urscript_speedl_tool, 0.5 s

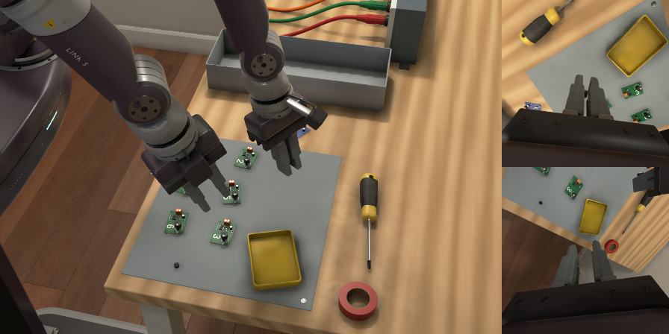R -74 670 590, 30 95 11, 80 -31 51, 24. L 46 766 741, 20 98 -8, -78 11 -61, 11. Camera 890, -2 72 69, 100 2 0

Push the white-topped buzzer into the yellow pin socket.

speedl(in_tool([-0.001, 0.007, -0.019, -0.37, -0.18, -0.60]), a=5) # right
rq_move(189) # right
speedl(in_tool([-0.004, 0.032, -0.078, 0.22, 0.15, 0.38]), a=5) # left
rq_move(233) # left
